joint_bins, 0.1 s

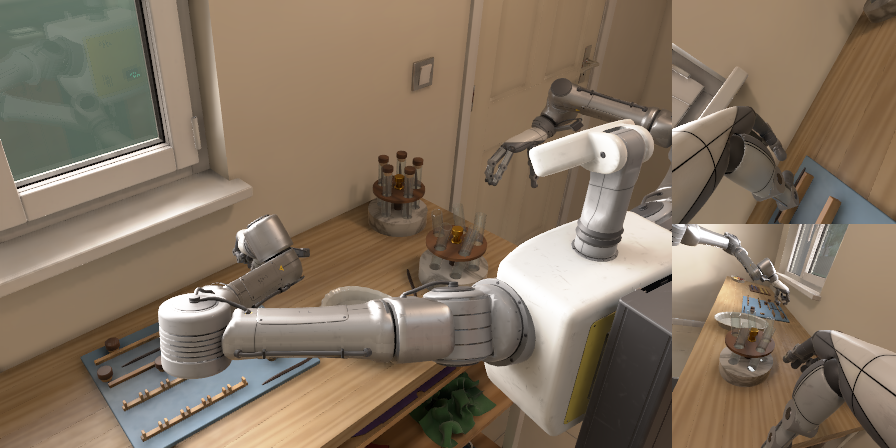R joints 59 84 -49 93 142 -76 -46, 559 -366 1025, -24 28 -93, 35 92 18, 104, tips 9 -10 133, 25 112 135, 6 113 135, -11 113 131. L joints 59 84 -73 124 34 -51 59, 648 348 955, 23 18 -96, -94 29 -17, 7, tips 17 -34 122, 19 -67 123, 7 -47 80, -11 -43 71. Torso joints 670. Base. Camera -424 741 1799, 73 -42 -54, -50 -86 -1

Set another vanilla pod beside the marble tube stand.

128 128 128 128 128 128 128 255 128 128 128 128 128 128 128 128 128 128 128 128 128 130 128 114 149 136 120 17 128 128 128 128 128 128 128 128 128 128 128 128 128 128 128 128
